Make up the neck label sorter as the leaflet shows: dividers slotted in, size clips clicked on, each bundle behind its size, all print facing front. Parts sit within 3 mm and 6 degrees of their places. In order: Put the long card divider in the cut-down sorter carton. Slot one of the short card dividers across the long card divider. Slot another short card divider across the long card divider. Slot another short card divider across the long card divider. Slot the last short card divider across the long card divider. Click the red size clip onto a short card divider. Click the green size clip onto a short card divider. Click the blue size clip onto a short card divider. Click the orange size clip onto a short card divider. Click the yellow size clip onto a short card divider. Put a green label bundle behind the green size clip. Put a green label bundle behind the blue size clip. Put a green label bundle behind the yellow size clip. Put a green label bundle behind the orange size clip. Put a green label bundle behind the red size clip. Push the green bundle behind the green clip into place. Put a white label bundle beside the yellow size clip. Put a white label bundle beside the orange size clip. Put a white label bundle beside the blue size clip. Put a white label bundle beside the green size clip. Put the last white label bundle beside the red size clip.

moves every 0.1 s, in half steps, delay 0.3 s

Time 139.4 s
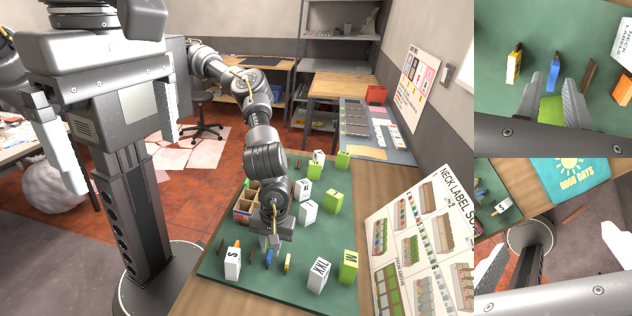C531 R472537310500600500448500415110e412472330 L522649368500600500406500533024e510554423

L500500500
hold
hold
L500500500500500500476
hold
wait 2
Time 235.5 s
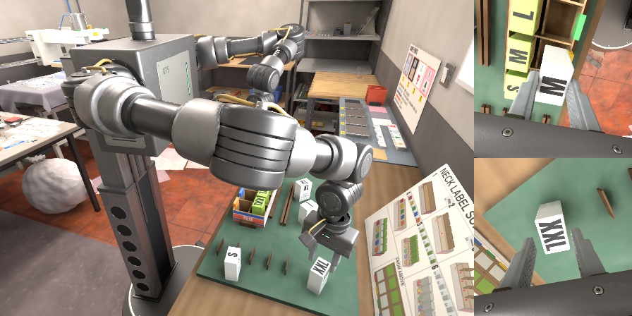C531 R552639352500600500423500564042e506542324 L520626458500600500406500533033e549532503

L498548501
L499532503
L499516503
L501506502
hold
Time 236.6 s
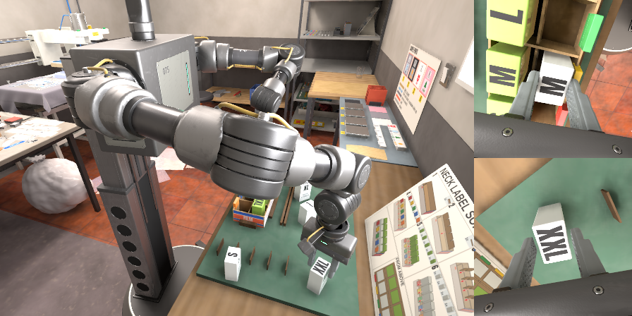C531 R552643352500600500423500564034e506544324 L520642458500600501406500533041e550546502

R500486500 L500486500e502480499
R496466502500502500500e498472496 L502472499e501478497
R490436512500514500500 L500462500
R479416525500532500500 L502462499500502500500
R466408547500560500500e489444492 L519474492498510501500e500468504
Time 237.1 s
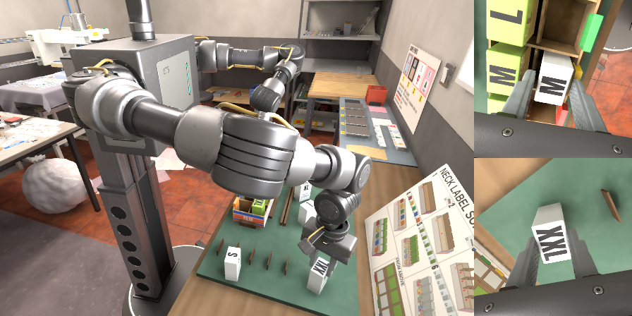C531 R552641352500600500423500564033e506541324 L520640458501600501406500534042e550543502

R452414568500584500500e495438503 L539490484500522500500
R443438580500598500500 L568498471500538500500
R440466584501602502500e510476519 L590500461500552500500
R440488584501604502500e519484533 L607502455500560500500
R439496586501608502500e525488539 L614504451500564500500
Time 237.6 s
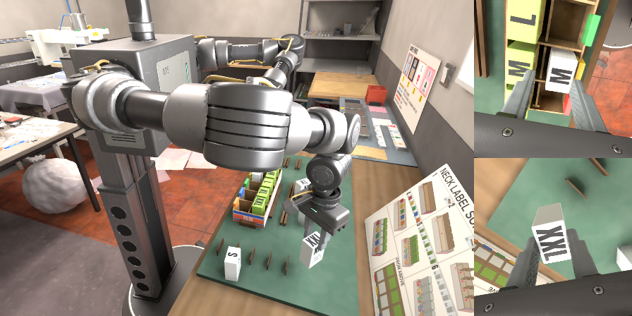C531 R544622362501600500458500591033e504528323 L525634456501600501410500543042e550537503

R436500585501610502500e528486549 L611506453500564500500
R435500586501610502500e530490552 L603506455497560499500
R435500586500610500500e533494562 L580506467499546498500
R436500588500610500500e534484573 L554504478499530498500
R437500587500608500500e534484582 L526502489499516498500
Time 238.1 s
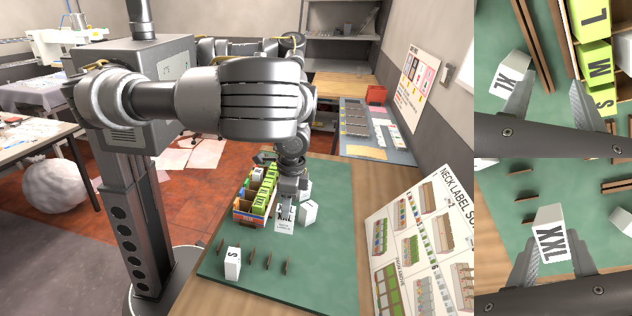C531 R529619382501600500546500589033e510525332 L551635445500600501442499582042e549536496

R437500587501608502500e531492585
R438502584501606502500
R442502578501600502500
R455506560500578500500
R470508541500554500500
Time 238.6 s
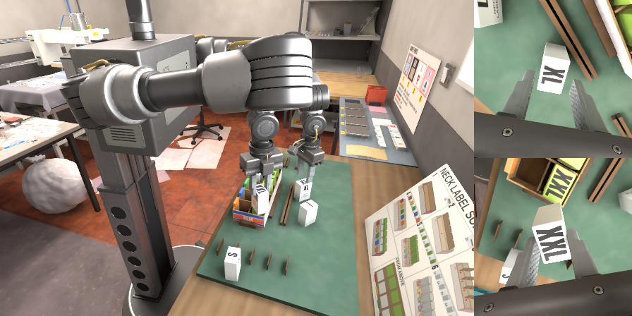C531 R514619404500600499599500517033e518524352 L561636440500600500459500591042e549535492

R483510520502530499500
R493510508
R498510501
R502508499
R502508499 L500500500
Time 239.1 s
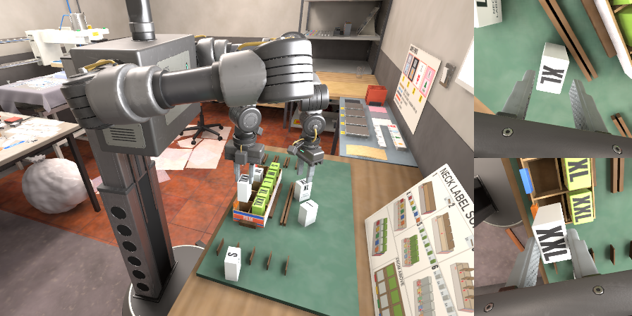C531 R505621415500600499594500467033e521527363 L561636441500600500459501591042e549535492

R500508500
R498506501
R498504501
hold
L500500500
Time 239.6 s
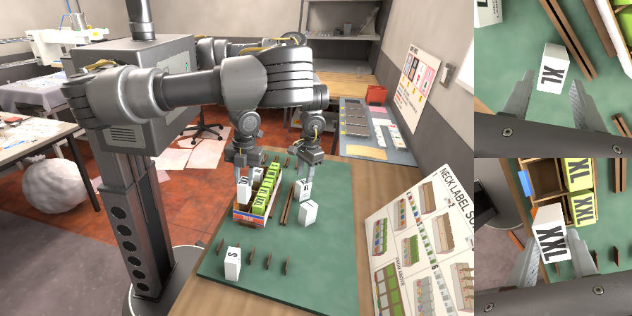C531 R505623415500600500594500466033e521529363 L561636440501600500459501591042e549535492

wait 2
R499504498498500501500 L500514500501498502500
R499514498 L502528499501496502500
R500540500 L500536500
R500562500 L502530499
R500572500e505556506 L500520500
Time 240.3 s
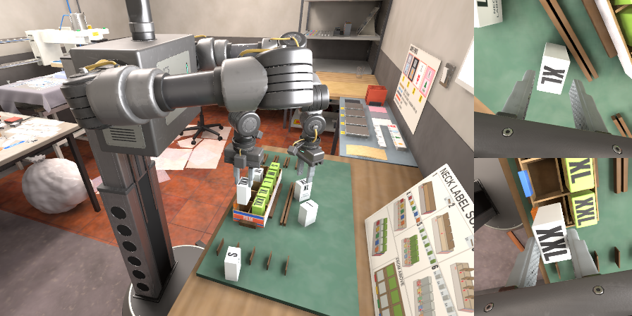C531 R505624415500600499594500466033e521530364 L561638440500600500458500591042e549538491

R500564500e505550504
R500546500
R501530502
R500516500
hold
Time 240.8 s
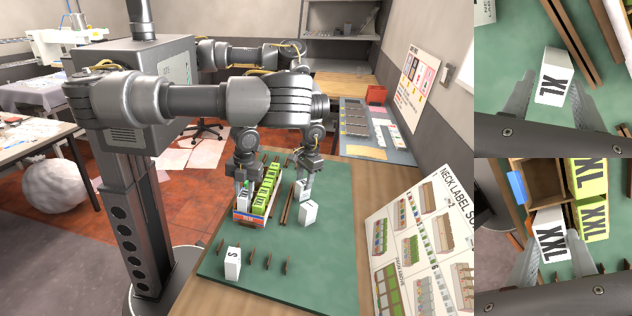C531 R505639415500600499594500467033e522542365 L561643440500600500457500590042e549541491

hold
R500502500500500500510 L500500500500500500460
R500502500500500500509 L500500500500500500460
L500500500500500500460
L500500500500500500490
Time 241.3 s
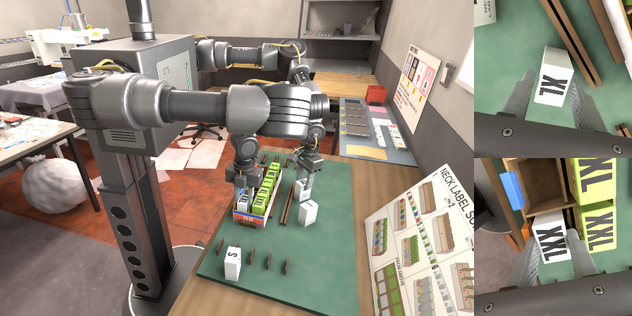C531 R505642415500600499594500466033e522544365 L561643440500600500457500590042e549541491

R498496501 L500498500500500500490
R498486501 L500484500500500500490
R500470500 L498464501
R501448497 L496434500500506500500
R498430492 L487412498500514500500e496426509
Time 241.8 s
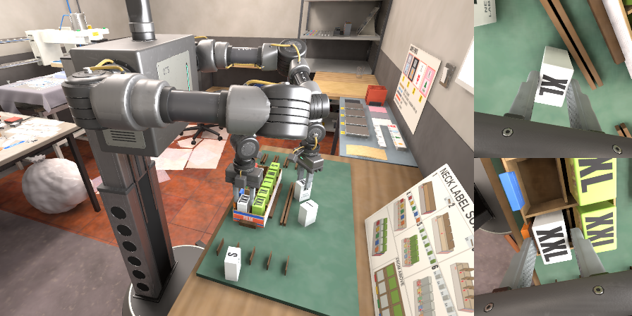C531 R505642415500600499594500466042e522544365 L561643440500600500457500590033e549540491

R494436471500498500500 L469404493500540500500e491418500
R491454444500494500500 L449412489502566499500
R489478411501492502500 L431442484503588501500
R490492386501490502500 L422468480501602502500
R487502371500488500500e449498369 L416490481501610502500
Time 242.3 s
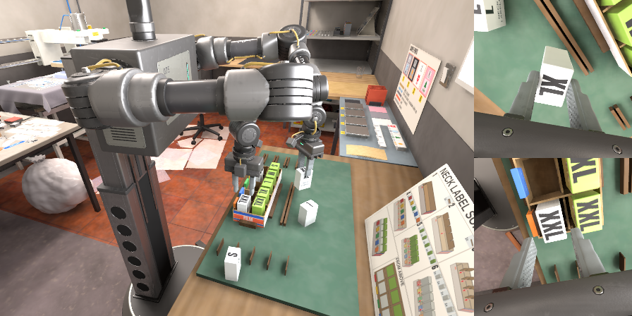C531 R505629412500600499595500467042e521532359 L557625440500600500474500597033e547524493

R486506370500488500500e436496366 L416496481500612500500
R486506379500488500500e427500369 L415498484500610500500
R487508389500490500500 L415500484501610502500
R489508415500492500500 L416502483501612502500e481482451
R493506443500494500500 L416504481501612502500e479482448
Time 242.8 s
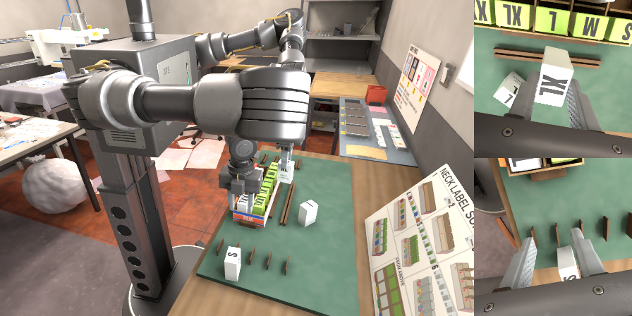C531 R502627383500600500597500476042e507531327 L538619435501600500559499581033e544516486

R498502474 L419506484500606500500e478488446
L423506486499600503500e480494449
L440506489499580503500e482496457
L460506492501556502500e485498467
L479504495500530500500e493502483
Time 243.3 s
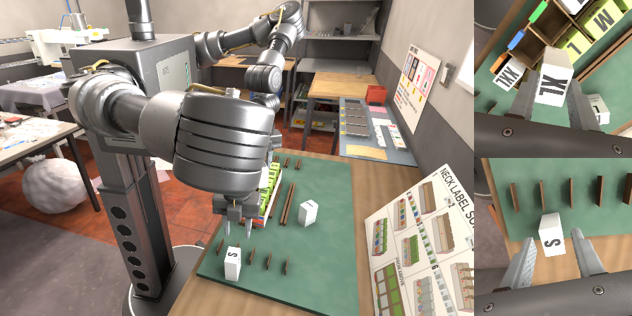C531 R500629367500600501598500482042e496533313 L517620431501600500600499500033e539513473

L492502497
hold
hold
hold
hold
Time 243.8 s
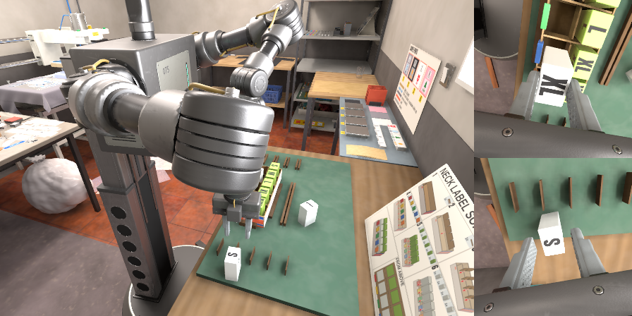C531 R500629367500600500598500482042e497533313 L510621429500600500594500466033e538513468

hold
L502518499
L503536501
L503558501501500502500
L503568501
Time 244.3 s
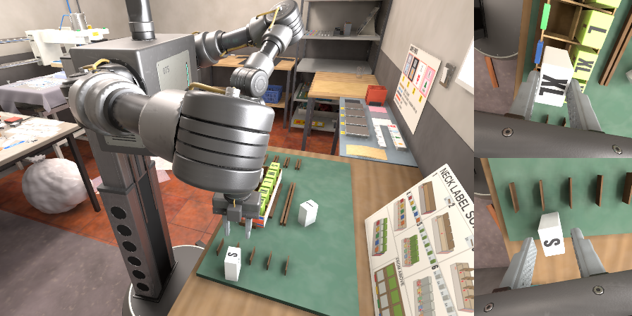C531 R500629368500600500598500482042e497533314 L510621429500600500594500466033e538514468

L500572500
L500564500e507566492
L498546501e506556499
L499532503e507546505
L499516503e505526504
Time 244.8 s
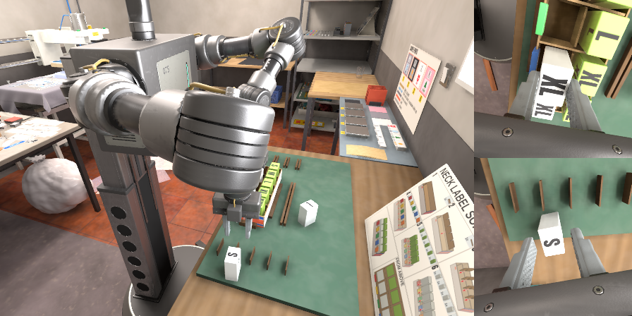C531 R500629368500600500598500482042e497533314 L510636429499600501594501466033e540528466

L500506500
hold
hold
L500500500500500500510
L500500500500500500509
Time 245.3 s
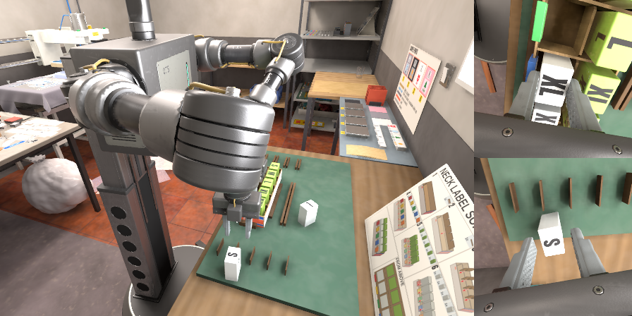C531 R500629368500600500598500482042e497533314 L510642430499600500594501466033e541535467

hold
hold
L500498500
R498498496494500501500 L500484500
R495496491488500502500 L500470500
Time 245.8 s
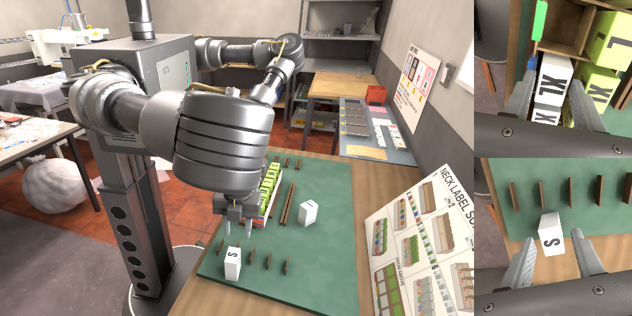C531 R500629368500600500598500482042e497533314 L510642430499600501594501466042e541535466

R492496484475500504500e545476555 L501460502
R488500477465500507500e563466589 L504462500500502500500
R488512473459500508500e572476611 L525476491500510500500
R489524474461500507500e568490616 L551492480500520500500
R491534478469500505500e553512596 L585500464500534500500
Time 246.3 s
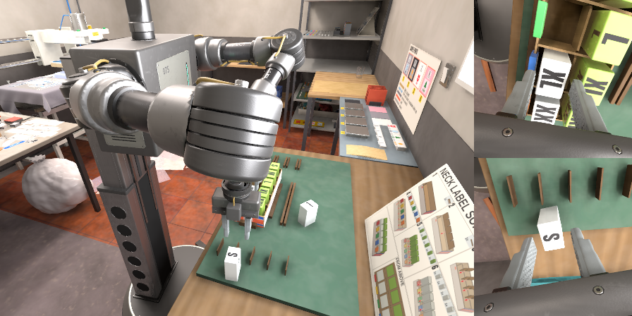C531 R499628365498599489598500482042e504529323 L510636429500600501594501466042e541529468

R495534482479500502500 L612500450500544500500
R497524490489500501500 L627502445500550500500
L628504442499552498500e492510481
L625506446499552498500e494538476
L618508449499550498500e489544467
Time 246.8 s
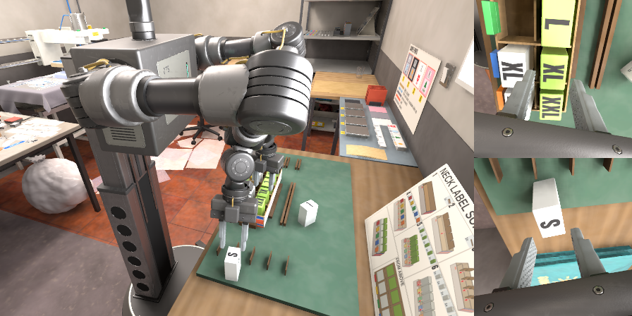C531 R497635360494593464598499482042e516531343 L529634422499600501583501444042e541527468

L590508461497538499500e487542466
L561506475499526498500e488532473
L529502487499512498500
hold
hold
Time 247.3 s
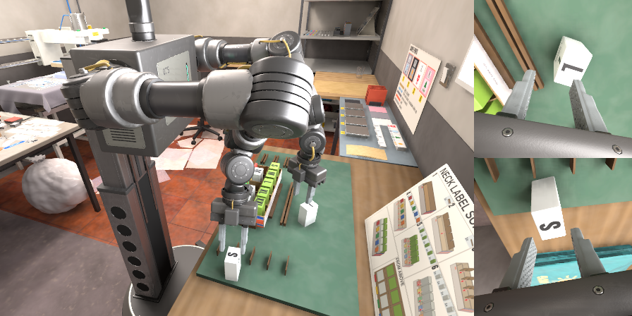C531 R497635360494593463598499482042e516531343 L556636410500600500556500417042e538535461

hold
L500500500500500500500
hold
hold
R498512501499502503500 L501514502500502500500
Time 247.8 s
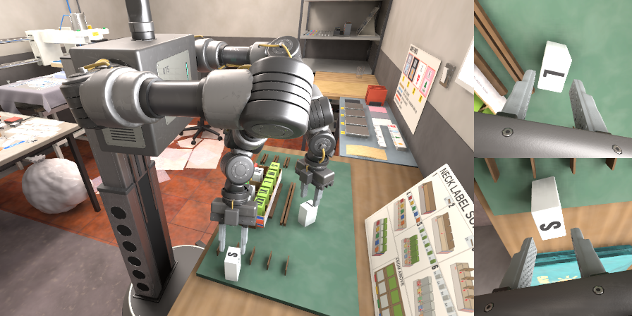C531 R497635360494593463598499482042e516531343 L558636409500600500553500415042e538536460

R499524503 L501530502
R499532503 L501538502
R501530502500502500500 L500534500
R500520500 L500520500
hold
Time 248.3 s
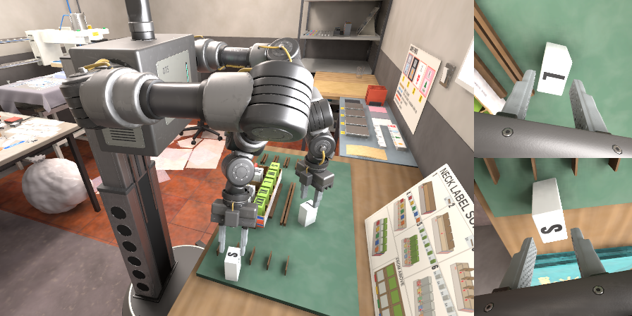C531 R496638360492593463598501481042e516535343 L558639409500600500552500415042e538540459

hold
R498500501
hold
L500500500500500500460
L500500500500500500460
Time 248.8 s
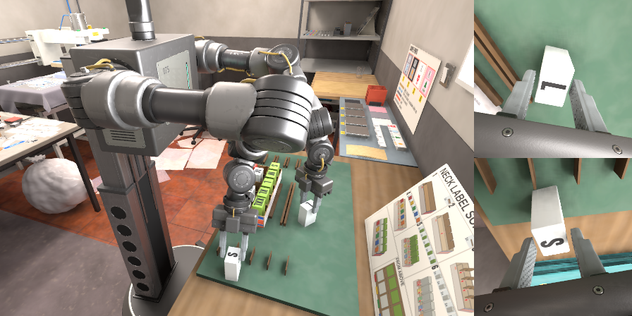C531 R497642360492593463598501480042e516537343 L558643409500600500552500415042e538541459

L500500500500500500460
hold
L500500500500500500490
L500500500500500500490
L500490500500500500490
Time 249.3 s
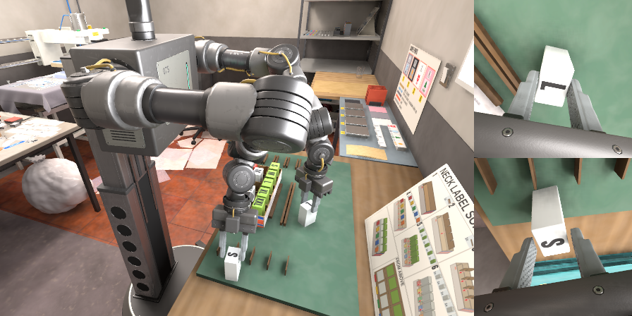C531 R496642360492593463598501480042e516538343 L558643409500600500552500415033e538542459

L500476500
L492450506500496500500
L476424519500490500500
L451406539500478500500
L423406561500466500500
L404424575501458502500
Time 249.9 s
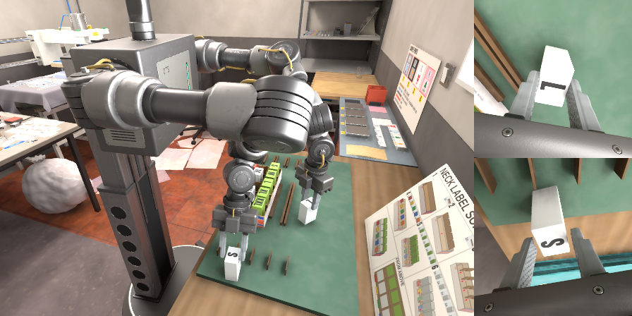C531 R497642360492593463598501480042e516538343 L557637410500600500553500415033e539534462

L394452583501454502500
L392480586501452502500
L390498587501450502500
L397506579502454504500
L408510571501460502500
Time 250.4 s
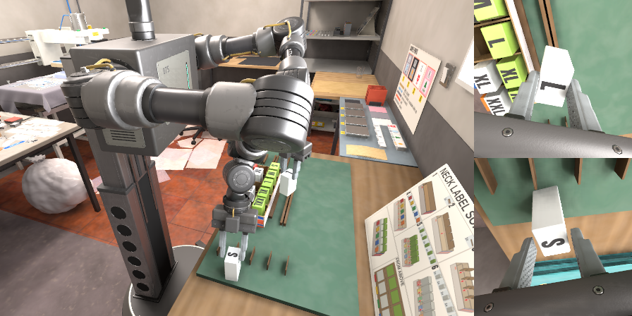C531 R496642360492593463598501480042e516538343 L537619426501600499577499436033e545523482

L432510551501470502500
L461508529501482502500
L483506511
L495504503e498496496
hold
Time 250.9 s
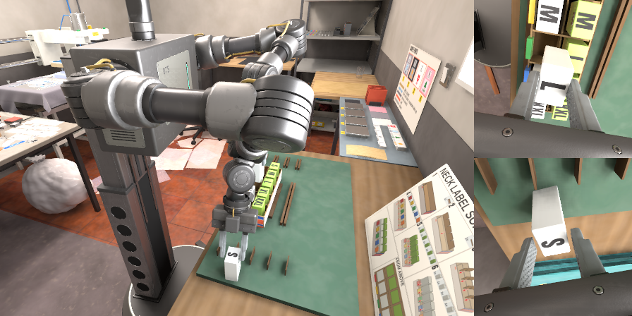C531 R496642360492593463598501480042e516538343 L516620442501600500594499465033e547526487

hold
L498498501
hold
hold
L501518502
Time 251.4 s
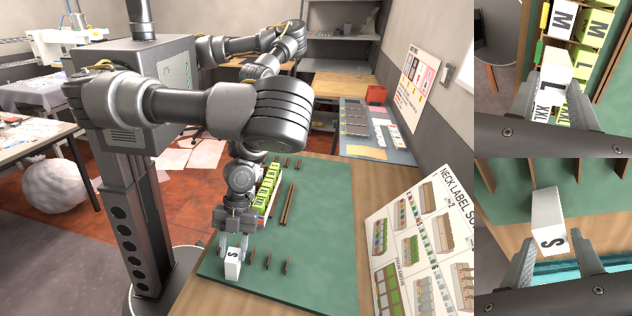C531 R496642360492593463598501480042e516538343 L515621443500600500594500466033e547525487

L503536501503498501500
L503560501
L503570501
L500570500
L498562501
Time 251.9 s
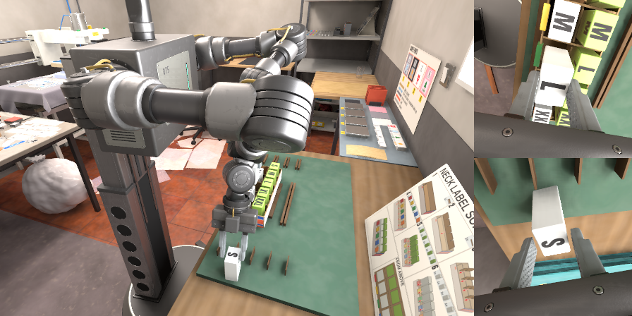C531 R496642360492593463598501480042e516538343 L515627443500600501594501467033e547531486

L500546500
L500534500
L500516500
hold
hold
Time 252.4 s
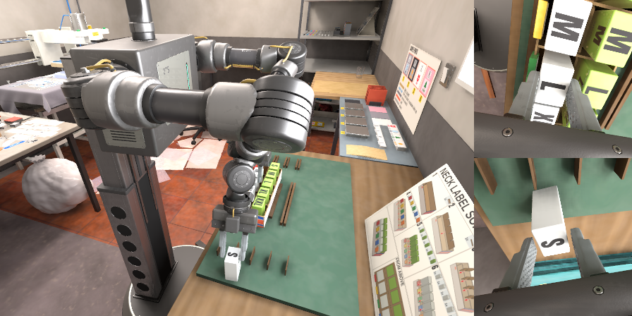C531 R496642360492593463598501480042e516538343 L515641443500600501594501467033e548543485

R500500500500500500460 L500500500500500500510
R500500500500500500460 L500500500500500500509
R500500500500500500460
R500500500500500500463
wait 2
L498498501
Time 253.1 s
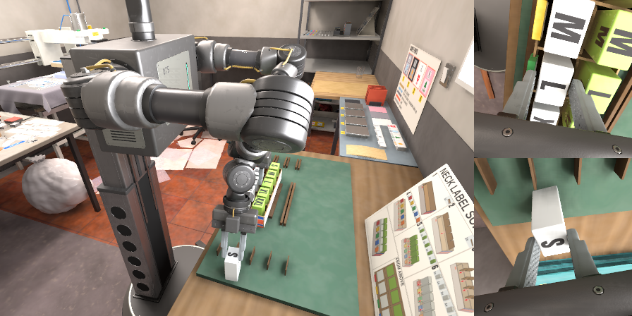C531 R497642360492593463598501480033e516538343 L515642443500600501594501467042e548544485

L500488500
R500498500 L500470500
R500486500 L503444501
R499470503500498500500 L507422501
R502442512500490500500 L529414494e500420522
R508418528500478500500 L554420492e498422530
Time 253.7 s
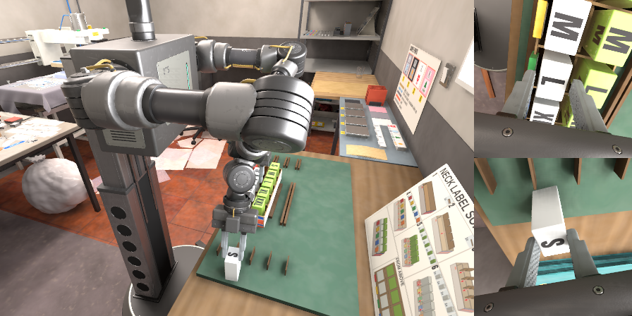C531 R497641360492593463598501480033e516537343 L515636443500600501594501467042e548539485

R520404560500454500500e509390586 L587444486
R530408588500430500500e507388630 L611470483
R540428615497410499500e509406654 L628488480498500501500
R540454628498402501500e498432650 L628498482
R540480632500398500500e495464636 L629504479
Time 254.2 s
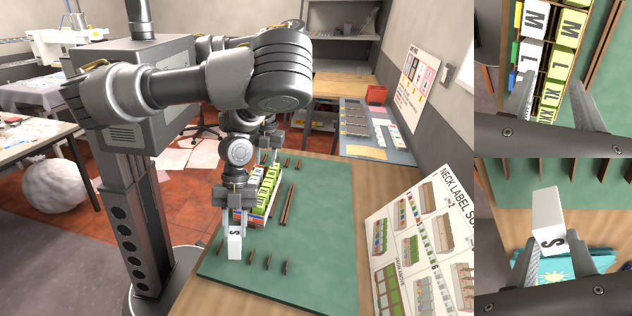C531 R500622370503593463600500509033e517516358 L531620440500600501594501467042e547525492

R539492631502396499500e495488602 L626506477
R539500633502396499500e500508572 L623510476
R539500633502398499500e500514547 L611512480498500496500
R539502638502396499500e504518525 L587510486
R537502639502396499500e512532498 L556506491
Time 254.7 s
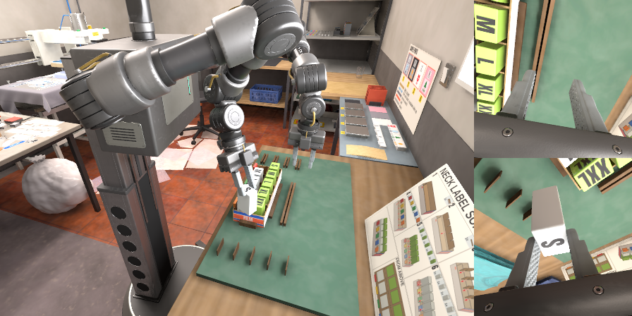C531 R510616402531592477558501582033e517508388 L562621435499600501594502467042e547526489

R535502640502396499500e518546479 L527504495
R532502639502396499500e520554469
R531506635503398501500e516552471
R531508635503396501500e514552479
R530508634503398501500e511548494
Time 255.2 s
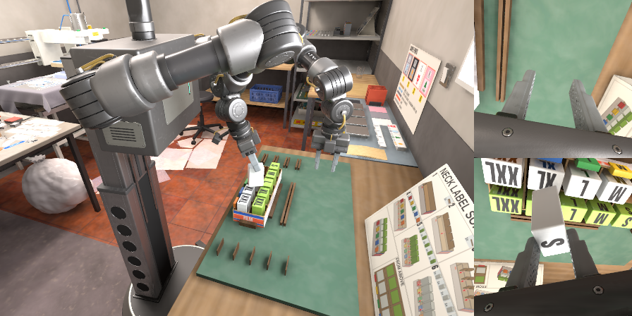C531 R518617436536593509473501596033e519516389 L575622433500600500594500467042e546528483

R527508624502404499500e507540512
R521508600504422500500e502530521
R517506570504444500500
R510506536503470501500
R505504513
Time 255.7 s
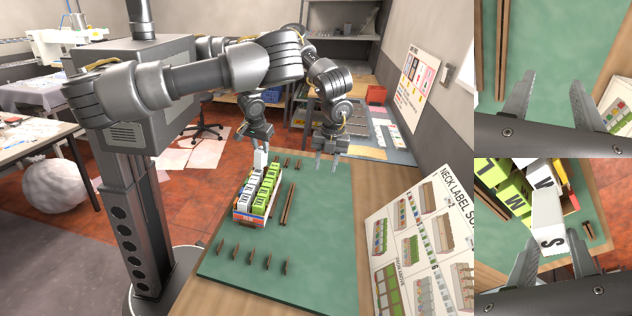C531 R524619467517593533411501546033e521526391 L575622433500600500594500467042e546528483

hold
hold
hold
hold
R500518500
R500536500499500498500
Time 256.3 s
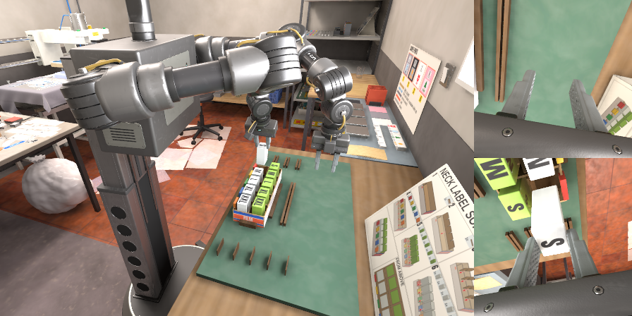C531 R525620472513593536406500534033e521528392 L575622433500600500594500467042e546528483

R500558500
R500568500
R500572500e504570500
R500564500e501574497
R500548500e501556493
R499534498
